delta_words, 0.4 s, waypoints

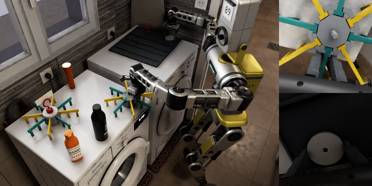R 248 952 1647, 0 100 0, -84 0 55, 74. L -9 935 930, 0 100 0, 54 0 84, 21. Base. Camera 1915, 0 69 73, 100 0 0

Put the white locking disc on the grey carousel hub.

R up 11 close 10 L right 3 near 1 tipaway 1 tipleft 2 B500500500
